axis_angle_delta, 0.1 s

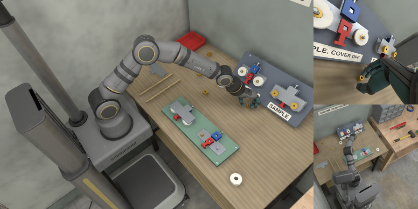R 561 -277 23, 0 0 -100, 71 -71 0, 24, tips 13 21 104, 18 56 106, 3 58 105. Base. Camera -17 -661 891, 25 59 -77, 80 -57 -17

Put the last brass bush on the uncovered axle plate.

position: 0.1 0.0 -0.7; rotation: -0.33 -0.90 0.30 0.1; gripper: 1.6; thumb: 0.0 0.4 0.0; index: 0.0 -0.6 -0.1; middle: 0.0 -0.4 0.0
base: 0.0 0.0 0.0
